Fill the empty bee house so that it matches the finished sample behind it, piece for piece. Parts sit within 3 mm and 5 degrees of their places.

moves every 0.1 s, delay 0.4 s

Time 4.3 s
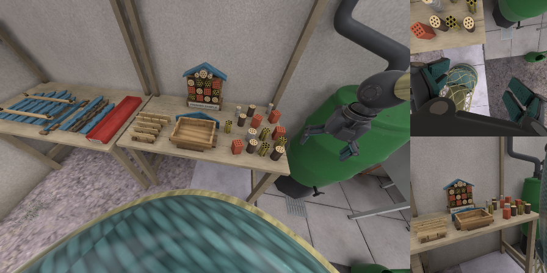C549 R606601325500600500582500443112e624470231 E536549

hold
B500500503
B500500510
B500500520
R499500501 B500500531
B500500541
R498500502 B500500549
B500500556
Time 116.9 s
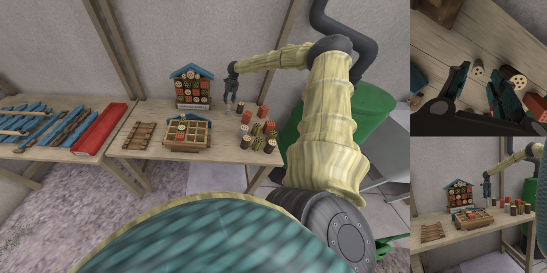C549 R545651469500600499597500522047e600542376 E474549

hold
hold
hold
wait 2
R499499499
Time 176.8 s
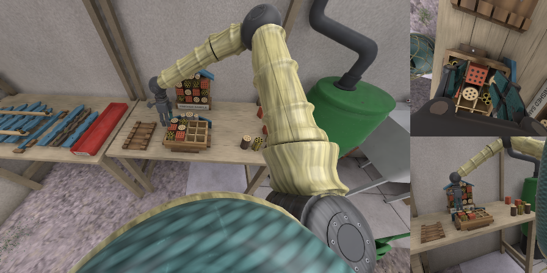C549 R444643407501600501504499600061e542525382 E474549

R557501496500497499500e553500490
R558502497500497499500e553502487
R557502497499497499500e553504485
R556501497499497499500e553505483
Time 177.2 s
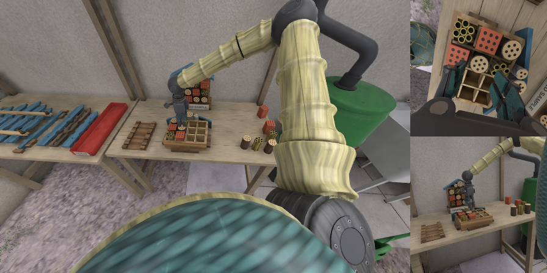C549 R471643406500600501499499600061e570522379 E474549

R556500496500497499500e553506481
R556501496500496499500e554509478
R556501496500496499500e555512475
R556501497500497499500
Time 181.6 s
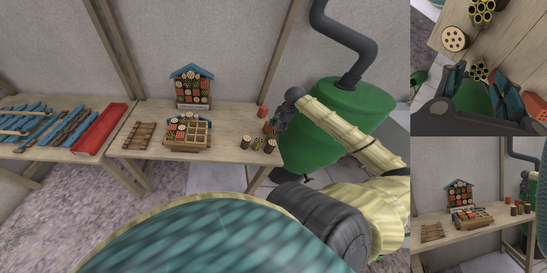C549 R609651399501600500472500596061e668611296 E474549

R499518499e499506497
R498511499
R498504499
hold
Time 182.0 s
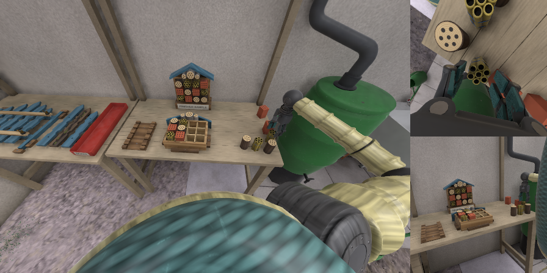C549 R608657399501600500472500596061e668611295 E474549

R499499499
R499499499500500500480
hold
hold
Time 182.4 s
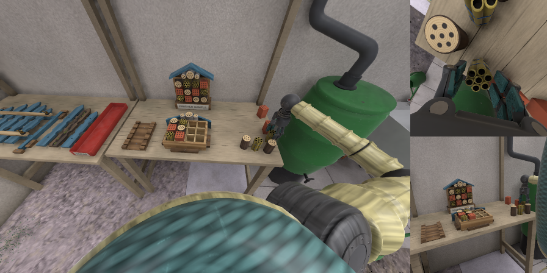C549 R608662398501600500472500596061e667612294 E474549

hold
hold
R499500500500500500493
R499500500500500500504
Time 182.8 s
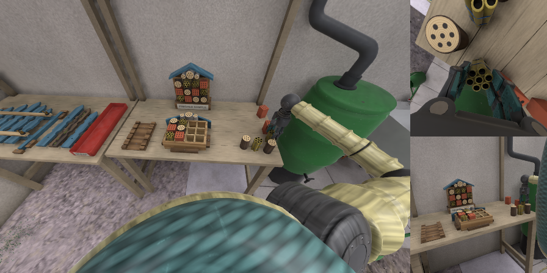C549 R607662398501600500472500596046e666612294 E474549

hold
hold
hold
hold
hold
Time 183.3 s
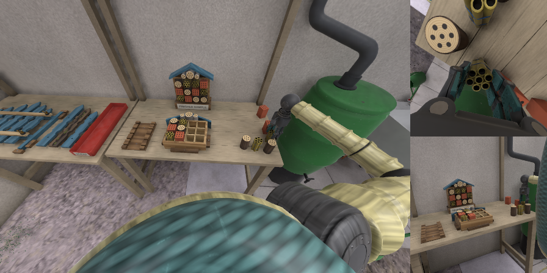C549 R607662398501600500472500596046e667612294 E474549

hold
R499499499
R499498499
hold
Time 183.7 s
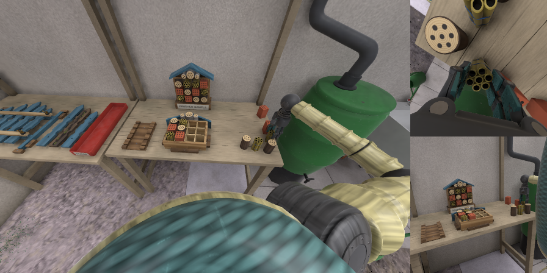C549 R608662399501600500472500596046e667612294 E474549

hold
hold
R493491501
R484482502
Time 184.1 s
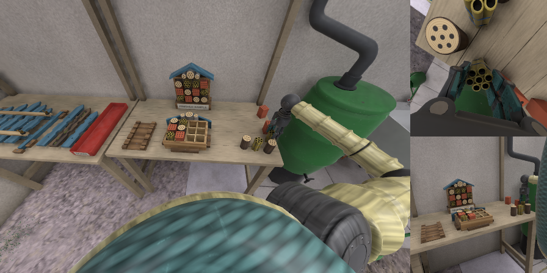C549 R608662399501600500472500596046e667612294 E474549

R468478505500502500500e497485524
R454480507500503500500
R446482509500504500500
R444485509500504500500
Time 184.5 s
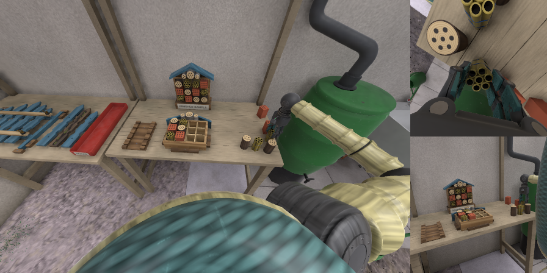C549 R606659399501600500472500596046e667611295 E474549

R449489508500504500500
R453491507500503501500
R456492506501503501500
R457493506501503501500
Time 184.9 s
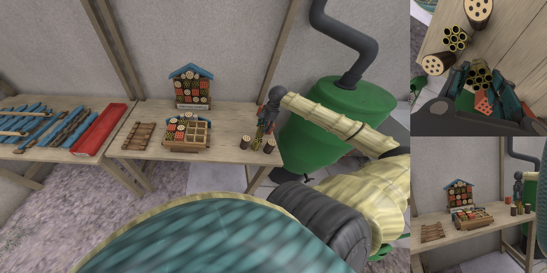C549 R586652401501600500477500597046e664599308 E474549

R457493507500503501500
R455493508500503501500
R451493509500504501500
R447493510500504501500
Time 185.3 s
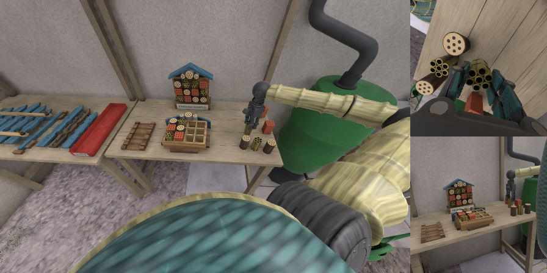C549 R567649404502600500482500598046e657573326 E474549

R446493511500504501500
R446493511500504501500
R447493510501504501500e452475531
R445493510501504501500e452480529
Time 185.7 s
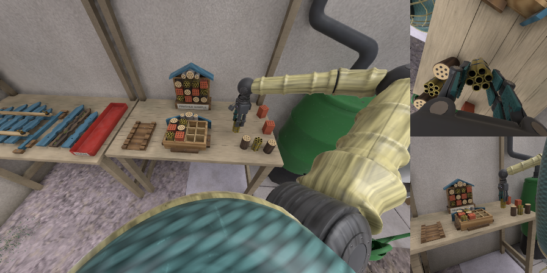C549 R548645408501600500487500599046e644549344 E474549

R443492509500504501500e452483527
R442491509500504501500e450484525
R444492509500505501500e451487522
R445493509500504501500e450490520
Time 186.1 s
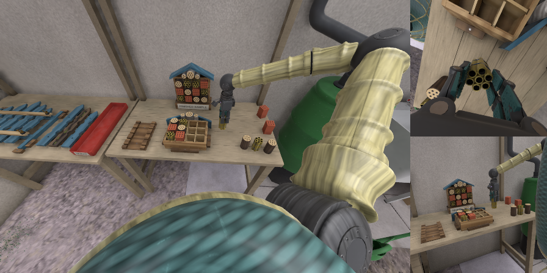C549 R526643412502600500493500600046e623534359 E474549

R445494510500504501500e450493519
R448497509501504500500e452496517
R455500507501503500500
R467504505501502501500
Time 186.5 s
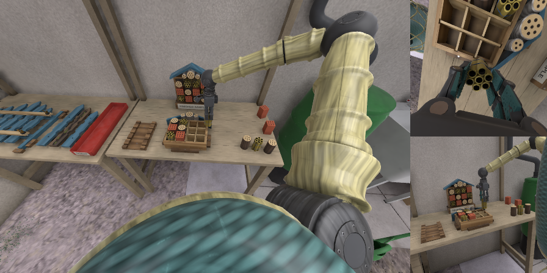C549 R500639417501600499500501600046e596526372 E474549

R481506503
R492506501
R497503501
hold
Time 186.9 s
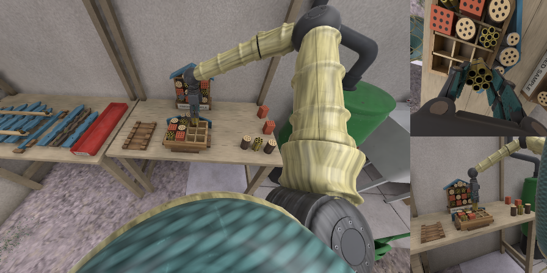C549 R482639420502600500504500600046e581525377 E474549

hold
R500500499
hold
hold
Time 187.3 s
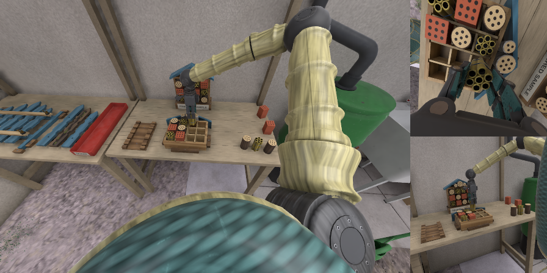C549 R478641421501600500505500600046e575526379 E474549

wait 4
R501502499500501500500
R502505499
R502509499
R501512500
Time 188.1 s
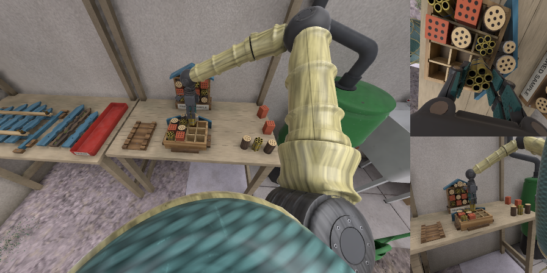C549 R479641421501600500505500600046e575526379 E474549

R500515500e497509504
R499516500e496509504
R500517499e496509504
R500516499e496509504
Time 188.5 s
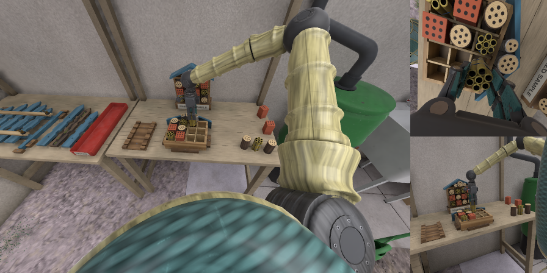C549 R479644420501600500506500600046e575527379 E474549

R500516499e496509504
R500516500e495508504
R499513500e495506503
R499510499e496504502
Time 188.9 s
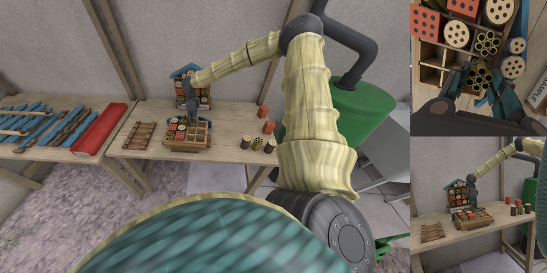C549 R479651420501600500506500600046e574530381 E474549

R500507499e498505502
R500504499
hold
hold
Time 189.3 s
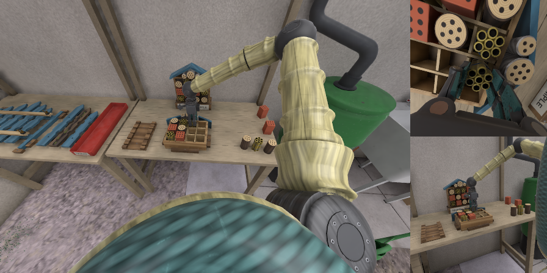C549 R479658421501600500506500600046e572533382 E474549

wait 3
R500500500500501499510
R500500500500501499509
R499500499500500500500
hold
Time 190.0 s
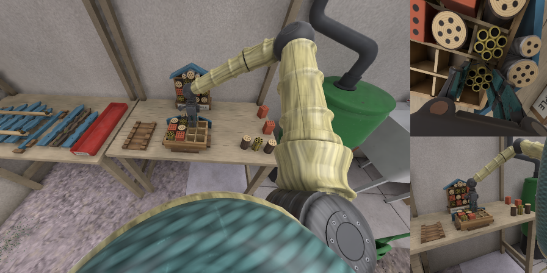C549 R479659420500600500506500600046e572535383 E474549

R500494500
R500483500
R502470498e511487493
R506460496500499500500e518483490
